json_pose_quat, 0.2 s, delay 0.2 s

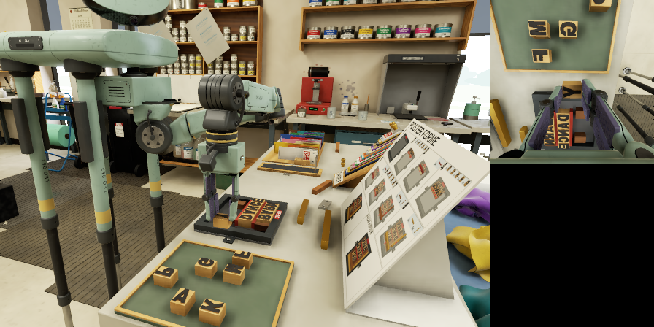R 562 -272 81, 1 -1 -100, -100 -1 -1, 33. Base. Camera 787 -818 365, -29 91 -29, 95 31 2
{"arm": {"position": [0.562, -0.272, 0.081], "rotation": [0.001, 0.711, -0.703, 0.005], "gripper": 0.033}, "base": [0.000, 0.000, 0.000]}

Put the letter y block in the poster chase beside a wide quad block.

{"arm": {"position": [0.541, -0.155, 0.080], "rotation": [-0.002, 0.708, -0.706, 0.002], "gripper": 0.027}}
